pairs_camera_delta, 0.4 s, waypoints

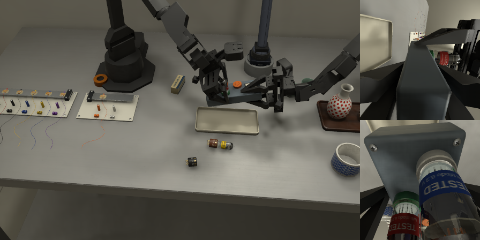R 135 -80 1015, 57 56 60, 6 -76 65, 66. L 185 -73 999, -98 10 19, -21 -64 -74, 32. Camera 786, -2 -70 -72

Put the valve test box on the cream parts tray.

R: position x=+0 y=+1 z=+0 grip=-12 | L: rotation rx=+0.0 ry=-0.1 rz=-0.1 grip=-4
